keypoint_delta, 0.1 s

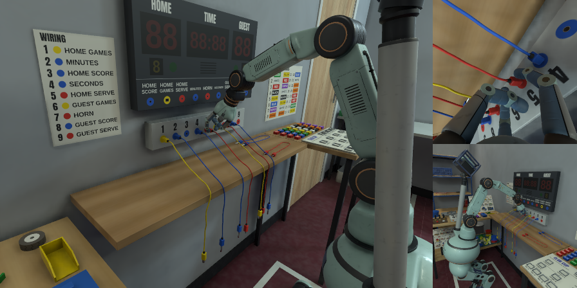R 6 275 1004, -36 87 33, -65 -49 58, 38, tips 0 29 102, 23 13 147, -23 13 147. Base. Camera 1262, 1 32 95, 100 -5 0

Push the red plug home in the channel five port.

R500500500494495505506505495t500500500i494496501m506496501 B500500500
